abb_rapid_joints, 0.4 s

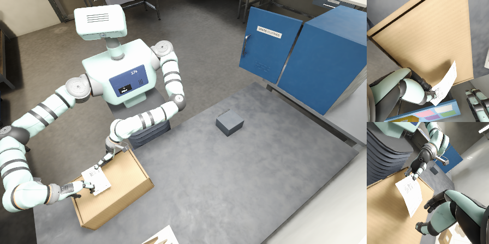R joints 57 83 -48 80 -83 100 72, 464 -392 215, 0 0 -100, 7 100 0, 33, tips 13 16 104, 18 62 105, 4 62 105. L joints 78 -1 -64 81 -135 55 17, 381 -320 209, 32 -95 -4, 30 6 95, 0, tips 14 -34 104, 17 -42 106, 3 -41 105. Torso joints 295. Base. Camera 884 -138 925, -54 28 -79, 54 84 -7
T_ROB_R: MoveAbsJ [57.5,83.3,-48.0,80.0,-83.0,100.3,71.6], vmax, fine, tool0;
T_ROB_R: g_MoveTo 33.0;
T_ROB_R: Set_thumb [12.6,16.5,104.2];
T_ROB_R: Set_index [17.7,62.0,105.3];
T_ROB_R: Set_middle [3.6,62.3,105.4];
T_ROB_L: MoveAbsJ [78.2,-1.2,-64.1,81.1,-135.2,55.5,17.4], vmax, fine, tool0;
T_ROB_L: g_MoveTo 0.0;
T_ROB_L: Set_thumb [13.9,-34.1,104.5];
T_ROB_L: Set_index [16.8,-42.5,105.5];
T_ROB_L: Set_middle [2.8,-41.0,105.0];
Set_torso [294.7];
Set_base [0.0,0.0,0.0];

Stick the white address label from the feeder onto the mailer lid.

T_ROB_R: MoveAbsJ [57.2,83.2,-47.8,80.4,-82.9,99.7,72.2], vmax, fine, tool0;
T_ROB_R: g_MoveTo 33.3;
T_ROB_R: Set_thumb [12.6,16.3,104.1];
T_ROB_R: Set_index [17.7,62.0,105.1];
T_ROB_R: Set_middle [3.6,62.4,104.9];
T_ROB_L: MoveAbsJ [77.8,-1.1,-64.4,81.4,-135.8,55.2,17.6], vmax, fine, tool0;
T_ROB_L: Set_thumb [15.9,-50.1,97.5];
T_ROB_L: Set_index [16.5,-33.7,102.4];
T_ROB_L: Set_middle [3.5,-36.8,102.8];
Set_base [0.0,-0.2,0.0];
